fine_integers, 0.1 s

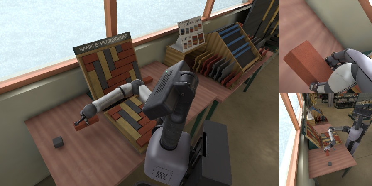R 559 -166 881, 0 0 -100, 81 -59 0, 43, tips 13 12 105, 17 67 105, 3 67 106, -11 67 102. Base. Camera 82 379 1720, 19 -72 -66, -95 -30 6
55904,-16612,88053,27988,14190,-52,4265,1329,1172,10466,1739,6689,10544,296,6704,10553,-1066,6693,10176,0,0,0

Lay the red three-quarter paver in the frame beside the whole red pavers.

54485,-18998,90752,27938,14318,-58,2795,1378,4271,9569,1712,4908,10160,405,5686,10339,-1036,6281,10116,4,2,0
